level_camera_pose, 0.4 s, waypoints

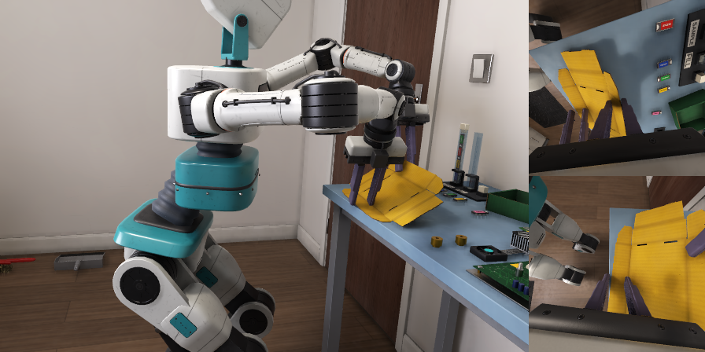R 252 310 1075, -4 93 37, 99 0 12, 35. L 378 245 1165, 5 92 -38, 99 0 12, 22. Base. Camera 328, 1 24 97, 100 -5 0
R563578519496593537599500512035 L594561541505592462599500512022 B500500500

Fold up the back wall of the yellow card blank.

R563577519496593537599500512035 L594562541505593463599500511000
